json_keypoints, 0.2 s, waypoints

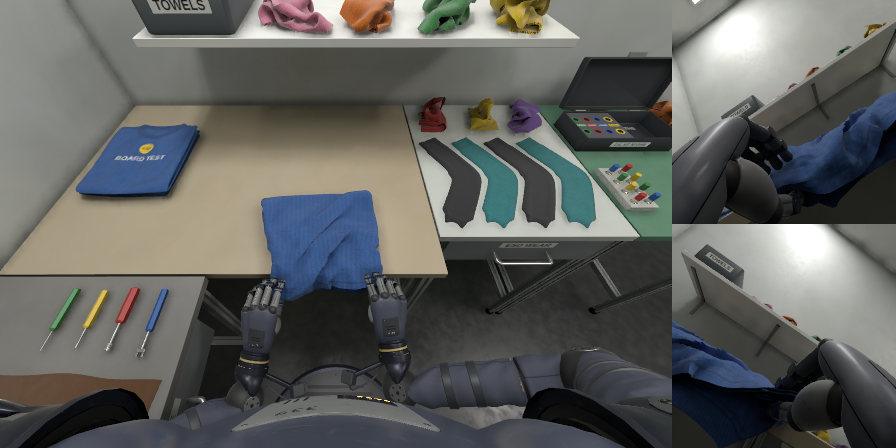R 372 -83 14, 92 13 -36, 35 5 93, 3, tips 15 35 126, 22 53 126, 4 53 128, -13 47 121, -28 50 110. L 352 132 0, 92 -15 -36, -36 5 -93, 32, tips 15 -22 124, 21 -70 126, 4 -69 125, -12 -68 121, -28 -62 109. Base. Head 0 54. Camera 123 0 597, 58 0 -81, 0 -100 0
{"right": {"points": [261.1, -99.2, 56.6, 368.1, -83.8, 3.2, 376.1, -82.6, 24.4], "thumb": [15.5, 35.5, 126.3], "index": [21.8, 52.8, 126.3], "middle": [3.9, 53.5, 127.8], "ring": [-12.8, 47.1, 121.3], "little": [-28.1, 49.7, 109.7]}, "left": {"points": [241.9, 149.8, 43.3, 343.2, 133.8, -24.4, 361.8, 131.0, 24.5], "thumb": [15.3, -22.3, 124.3], "index": [21.1, -70.3, 125.5], "middle": [4.2, -69.0, 125.4], "ring": [-12.3, -68.5, 121.3], "little": [-27.8, -62.3, 109.0]}, "base": [0.0, 0.0, 0.000], "head": [-0.001, 0.950]}

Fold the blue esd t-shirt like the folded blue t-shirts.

{"right": {"points": [261.2, -99.2, 56.4, 368.6, -83.7, 4.2, 375.7, -82.6, 22.9], "thumb": [19.0, 74.2, 108.3], "index": [19.2, 32.9, 117.4], "middle": [4.8, 40.6, 120.4], "ring": [-12.7, 47.5, 121.2], "little": [-27.9, 50.1, 109.6]}, "left": {"points": [241.9, 150.0, 43.5, 344.6, 133.8, -20.3, 360.3, 131.4, 20.8], "thumb": [15.3, -26.8, 124.3], "index": [21.1, -64.2, 125.6], "middle": [4.2, -64.0, 125.4], "ring": [-12.3, -64.5, 121.3], "little": [-27.8, -57.3, 109.0]}, "base": [0.1, 0.0, 0.000]}
